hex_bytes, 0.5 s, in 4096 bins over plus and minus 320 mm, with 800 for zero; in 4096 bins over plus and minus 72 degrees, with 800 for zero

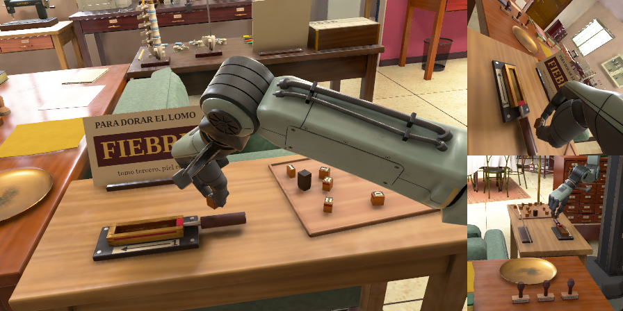R -63 360 517, 15 96 22, -65 -6 76, 5, tips 19 38 148, 21 72 150, 8 54 76, -14 51 67. Camera 1213, -4 49 87, 100 7 0

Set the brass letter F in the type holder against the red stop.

94C8957C48BD7CEAD7FFF800800800800800800800800800800800800
